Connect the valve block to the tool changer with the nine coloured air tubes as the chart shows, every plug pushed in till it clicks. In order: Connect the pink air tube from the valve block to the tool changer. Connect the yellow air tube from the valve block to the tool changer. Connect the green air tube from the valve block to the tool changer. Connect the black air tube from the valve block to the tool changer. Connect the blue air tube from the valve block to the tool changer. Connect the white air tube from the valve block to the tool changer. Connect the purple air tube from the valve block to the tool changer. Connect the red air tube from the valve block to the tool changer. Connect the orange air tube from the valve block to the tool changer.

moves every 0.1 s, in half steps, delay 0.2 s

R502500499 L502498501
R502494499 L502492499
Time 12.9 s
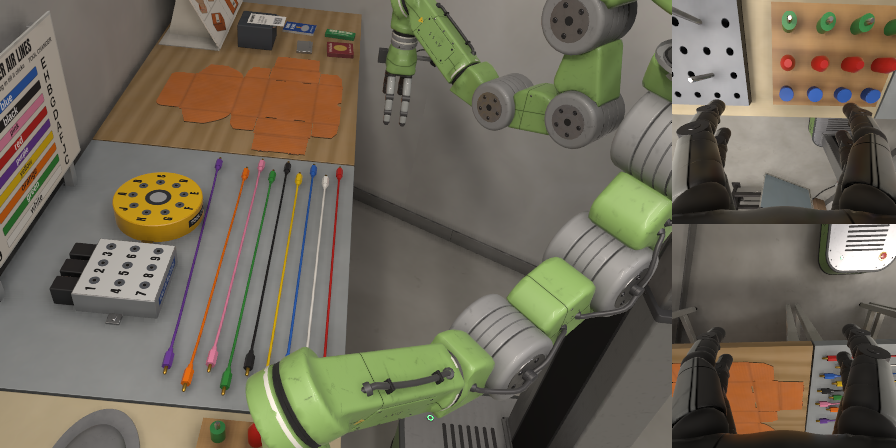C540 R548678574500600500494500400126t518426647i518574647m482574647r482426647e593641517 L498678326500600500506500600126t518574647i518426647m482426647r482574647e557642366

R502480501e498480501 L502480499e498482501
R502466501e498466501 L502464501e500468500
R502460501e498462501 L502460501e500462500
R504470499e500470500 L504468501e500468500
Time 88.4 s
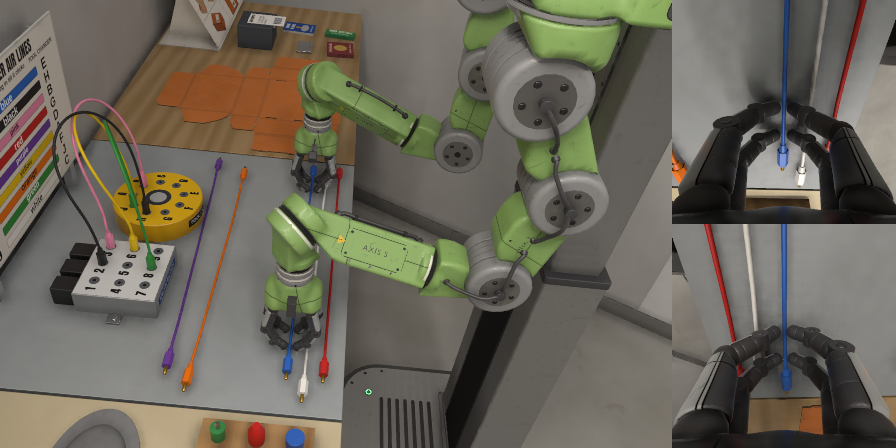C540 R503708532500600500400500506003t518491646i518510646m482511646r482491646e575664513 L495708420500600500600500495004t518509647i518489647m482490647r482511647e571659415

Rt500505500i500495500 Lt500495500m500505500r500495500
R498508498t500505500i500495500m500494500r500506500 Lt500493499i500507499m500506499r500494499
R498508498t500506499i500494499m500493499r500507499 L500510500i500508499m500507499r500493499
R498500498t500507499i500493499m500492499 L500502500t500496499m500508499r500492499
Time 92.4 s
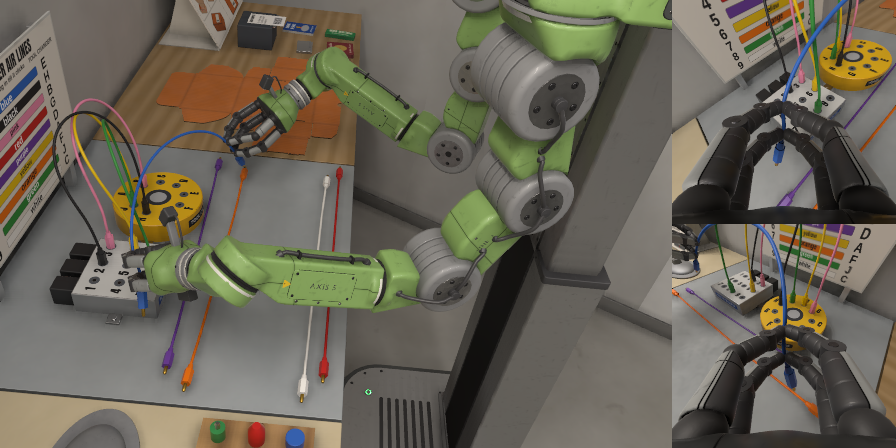C540 R458676516424543451444495583000t518496647i518507648m482508648r482494648e573664512 L431675426431547555569518570000t518503648i518493649m482494647r482506647e548657412

R450500471471508520500 L443500524531496520500
R446504467473506518500 L444504530529496518500
R444508466477504516500 L446508538527496516500
R446508465485504509500 L451510541517498511500
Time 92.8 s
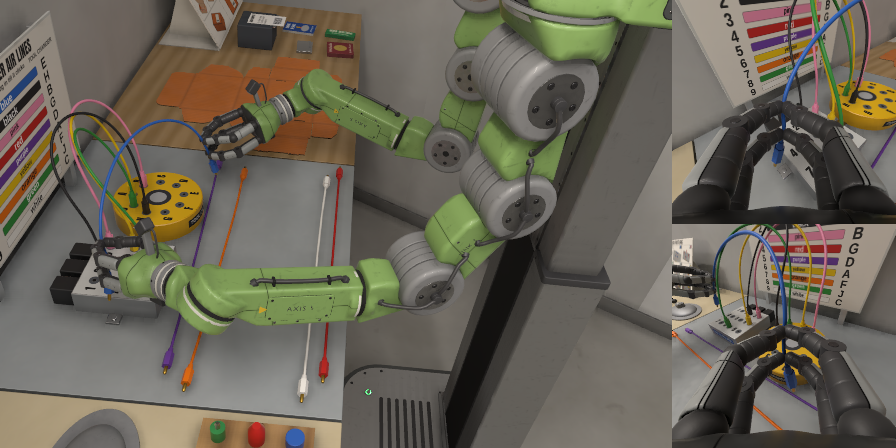C540 R446675510417523449448505585000t518497647i518507648m482508648r482494648e570664514 L418675431424524561564511576000t518503648i518493648m482494648r482505647e541658411

R454508469494502504500 L457510541
R471504478 L470504530
R487502487 L487502517
hold
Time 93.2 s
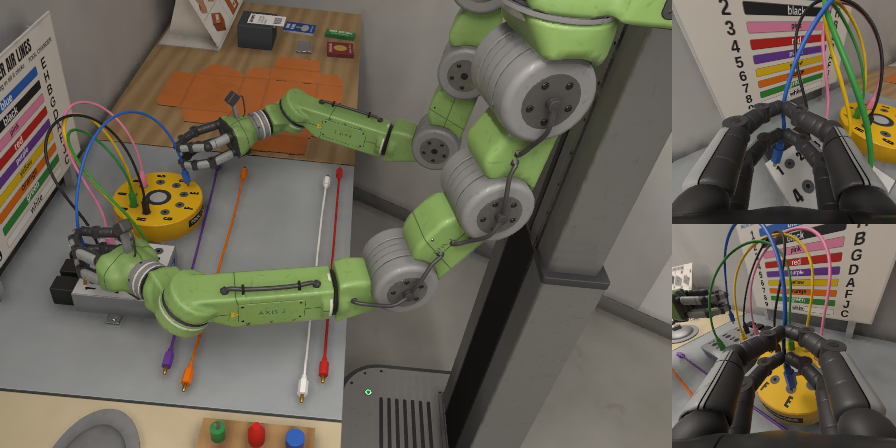C540 R436676504416516449449509586000t518497647i518507648m482508648r482494648e564664516 L408676438423515561563508577000t518503648i518493648m482494648r482505647e533656411

hold
hold
hold
hold
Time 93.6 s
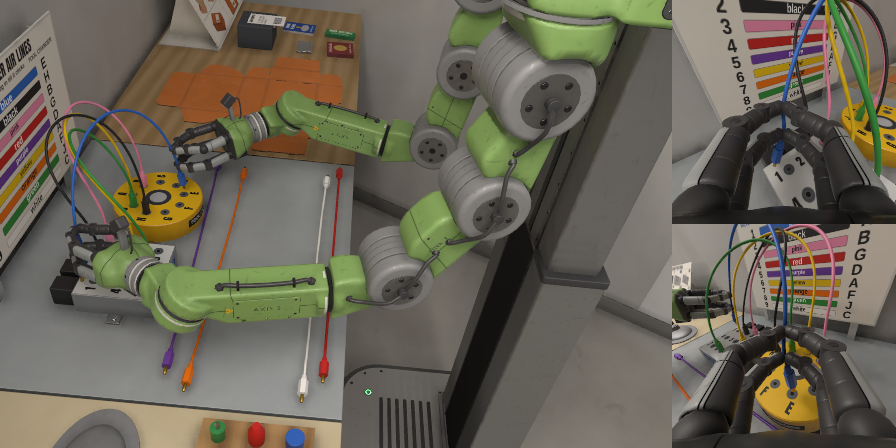C540 R436676503416516449449508586000t518497647i518507648m482508648r482494648e563664516 L408676439423515561563508577000t518503648i518493648m482494648r482505647e532656411

R500500498498500498500 L502500504509498491500
R500502498496500498500 L504502506519496485500
R502502498496500498500 L505502508519496485500
R502500498496500498500 L504502506517498487500
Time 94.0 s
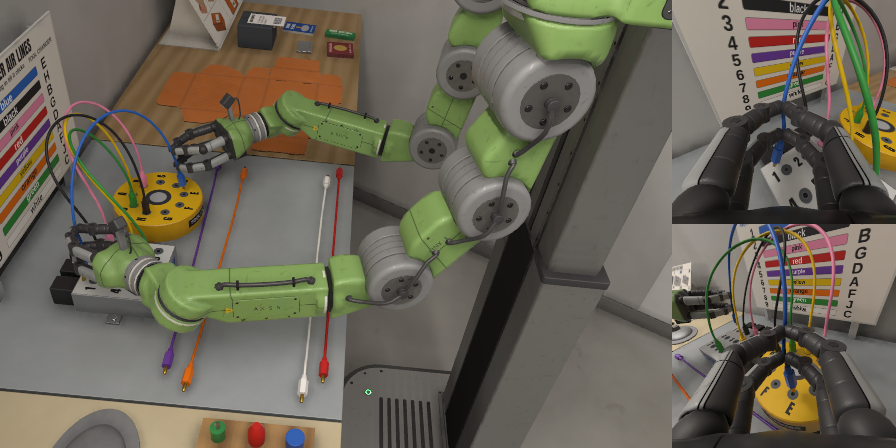C540 R435677503416516448449510586000t518497647i518507648m482508648r482494648e563664516 L408677439423516561562500578000t518503648i518493648m482494648r482505647e532656412

L504500504511498491500
R502500500
hold
hold
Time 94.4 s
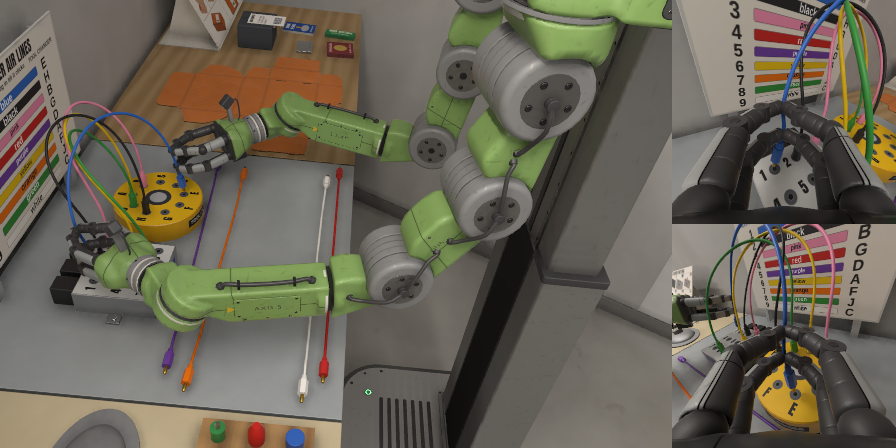C540 R435677503416515448450512585000t518497647i518507648m482508648r482494648e563664516 L408677440423516561560489579000t518503648i518493648m482494648r482505647e533656412

hold
R504502502 L504502502
R504506504 L506506504
R502508504 L506508504
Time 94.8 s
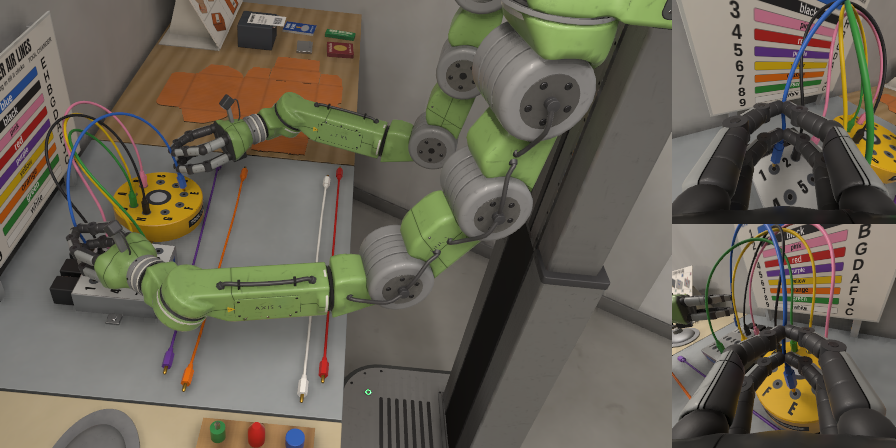C540 R435677503416515448450512585000t518497647i518507648m482508648r482494648e563664516 L408677440423516561560489579000t518503648i518493648m482494648r482505647e533656412

R500508502 L502508502
R500508498 L500508502
R500510498 L500510502
R502510504 L502512496
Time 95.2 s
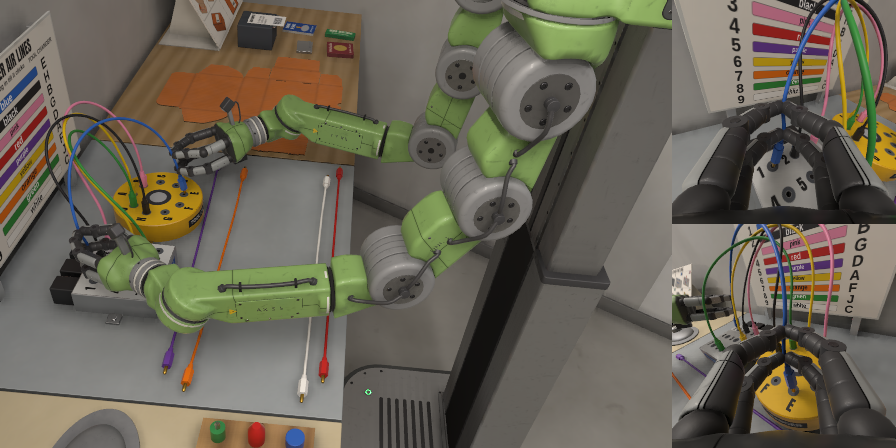C540 R435680503416515448450512585000t518497647i518507648m482508648r482494648e563664516 L409680441423516561560489579000t518503648i518493648m482494648r482505647e533656412

R507510510 L505510490
R509516509 L507516490
R507522508 L505524492
R502532504 L502532496
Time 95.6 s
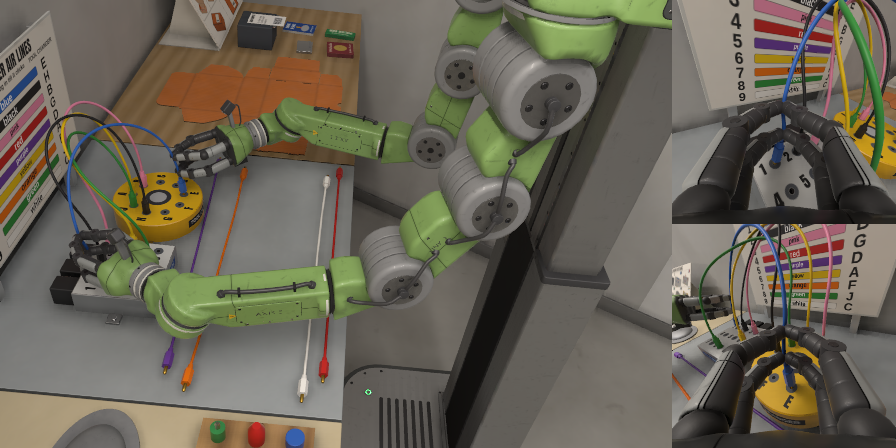C540 R436681504416515448449512585000t518497647i518507648m482508648r482494648e563664516 L409681440423515561561489579000t518503648i518493648m482494648r482505647e532657412

R502538500 L502540498
R502536500 L502536500
L502526500500500496500
R502524498 L502526502
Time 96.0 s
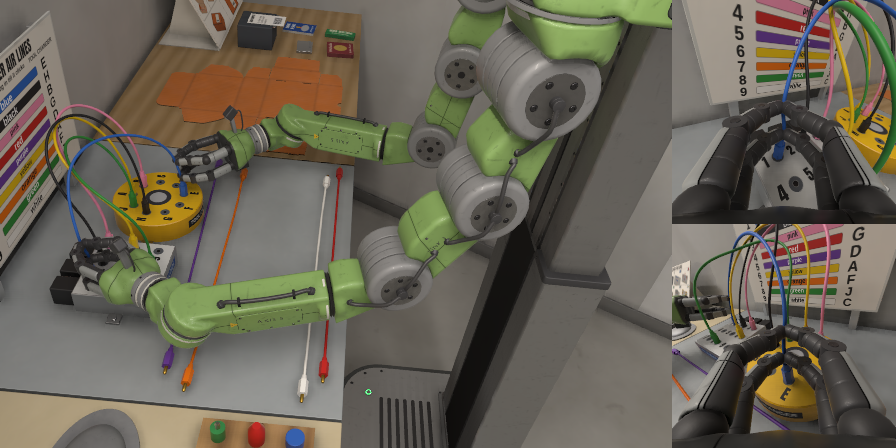C540 R436684505415513448449512586000t518497647i518507648m482506647r482494647e561664516 L409684439422514561561490579000t518503648i518493648m482494647r482505647e531656411

hold
hold
L502524502
hold
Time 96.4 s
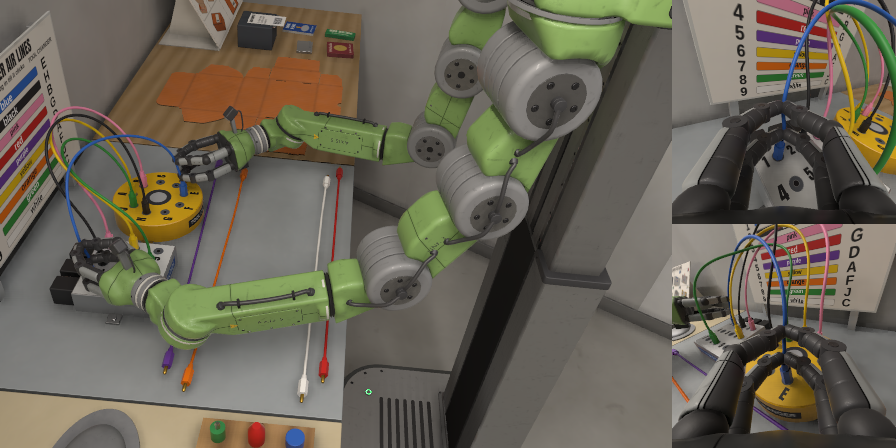C540 R436685505415513448450511586000t518497647i518507648m482505647r482494647e561664516 L409684439422514562561489579000t518503648i518493648m482494647r482505647e531656411

R502520496 L502522502
R502506496 L502508502
R502494498t500520488i500469481m500471482r500530482 L502496502t500478487m500529482r500472483
R502494498t500513492i500477487m500480488r500522488 L500496502t500485491i500523486m500521487r500480488
R502498498t500499497i500494494m500496495r500505495 L502498502t500500496i500506494m500504495r500496495
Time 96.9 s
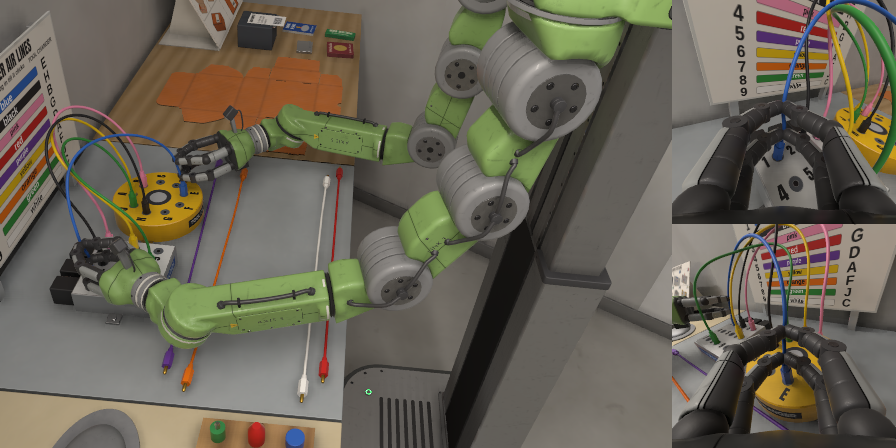C540 R436684505416514448450512586000t518497647i518507648m482505647r482494647e562665516 L409684439422515561560489579000t518503648i518493648m482494647r482505647e532657411

Rt500490500i500507498m500508499r500492499 Lt500510499i500493498m500492499r500508499
Rt500489500i500509499m500509499r500490499 Lt500512500i500491499m500491500r500510500
Rt500491501m500509500r500490500 Lt500511501i500489501m500491501r500511502
Ri500505501m500506501 Lt500504500i500495501m500493500r500506501
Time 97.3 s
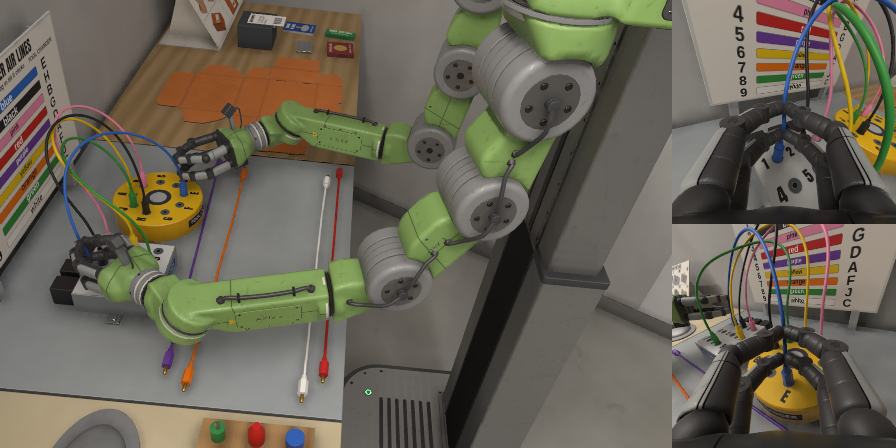C540 R436683505416515448450512586001t518491646i518508645m482509646r482491646e563665516 L409683439423516561560489579001t518509646i518492646m482490646r482508645e532657411

Rt500499500m500502500r500499500 L500498500m500498500r500502500
R506498502 L504496496m500501500r500499500
R525492514m500499500 L525490480
R546486527 L548484463500502500500
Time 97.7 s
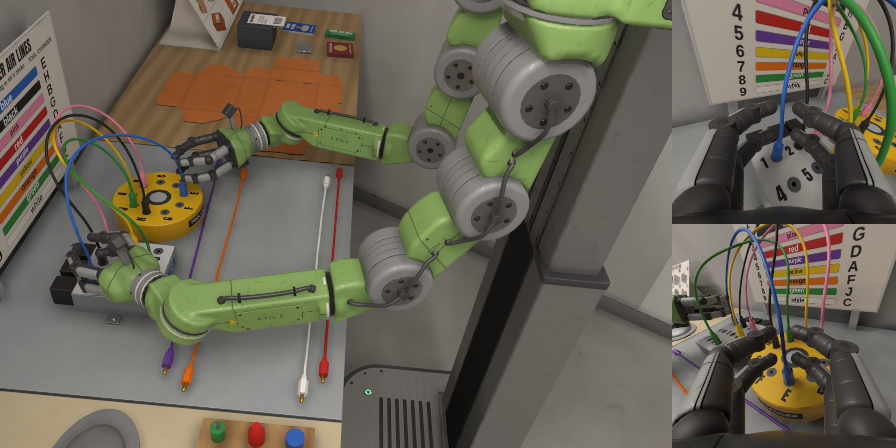C540 R436683505416515448450512585014t518485646i518515647m482516646r482484646e563665516 L409683439423516562560489579015t518516646i518485647m482483646r482516647e532657411

R558480534506496498500 L557480456496510498500
R560478534510492495500 L555480458490518499500
R554484529517488491500 L546486467486524497500
R545490521523484488500 L536492474484530495500
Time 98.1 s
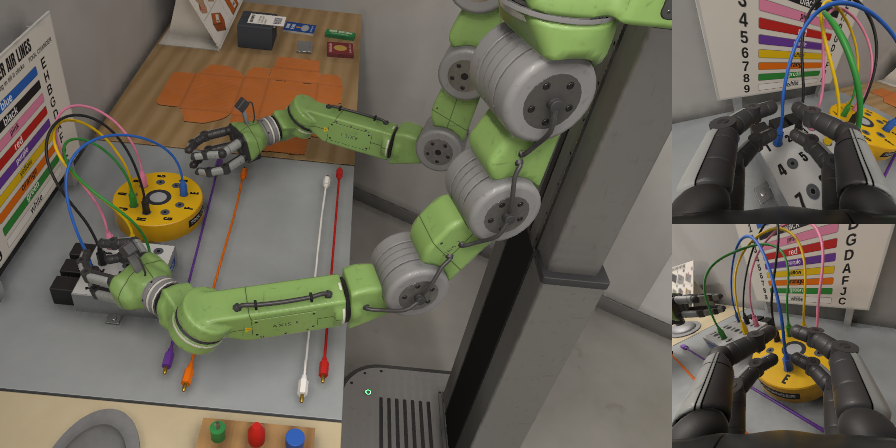C540 R446680511417518447448510585014t518485646i518515647m482515646r482485646e570665514 L418680432426518564564490576015t518515646i518485647m482485647r482515647e540658410

R541496517525482486500 L533494478482534495500
R541498515525482486500r500500501 L535496482480534495500
R545502511525482486500 L539498483480534497500
R549502509525482486500 L543498485480534497500
